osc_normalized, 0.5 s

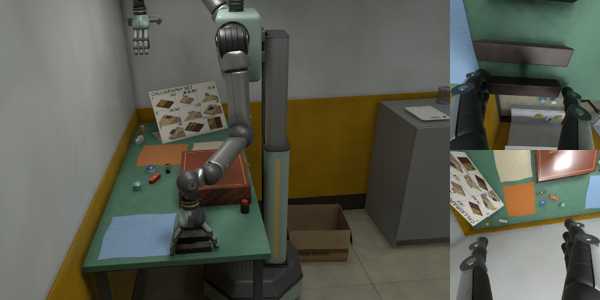R 475 -102 561, 0 0 -100, 0 100 0, 126, tips 0 -75 145, 23 74 147, 0 74 147, -23 74 147. L 226 633 24, -2 14 -99, -100 -7 1, 126, tips 0 75 145, 23 -73 147, 0 -74 147, -23 -73 147. Base. Camera 79 1654 858, 2 -91 -42, -100 -1 -4

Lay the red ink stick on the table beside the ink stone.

[0.000, 0.000, 0.000, 0.000, 0.000, 0.000, -1.00, 0.000, 0.000, 0.000, 0.000, 0.000, 0.000, 0.000, 0.000, 0.000, 0.000, 0.000, 0.000, 0.005, -0.003, 0.163, 0.000, 0.000, 0.000, -1.00, 0.000, 0.000, 0.000, 0.000, 0.000, 0.000, 0.000, 0.000, 0.000, 0.000, 0.000, 0.000, 0.000, 0.000, 0.000]
